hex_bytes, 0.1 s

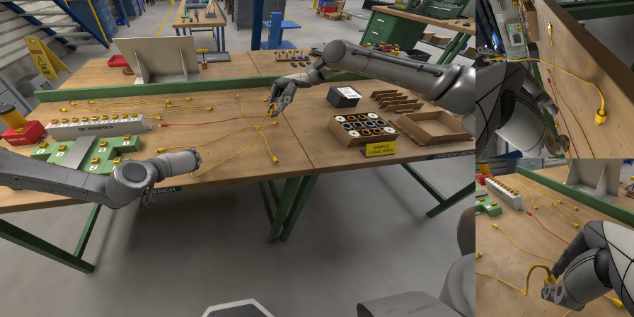R 123 348 563, -39 86 -33, -65 0 76, 2, tips 16 37 135, 17 62 136, 7 49 68, -11 47 60. L -171 458 441, -17 53 83, -98 2 -21, 18, tips 15 -27 134, 16 -77 136, 7 -47 80, -11 -44 72. Base. Head -9 46. Camera 537, 0 72 69, 100 0 0

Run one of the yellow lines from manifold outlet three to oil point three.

800800800800800800FFF80080080080080080080080080080080080081E80480B8127EE813D41800800800800800800800800800800800800800800800800800
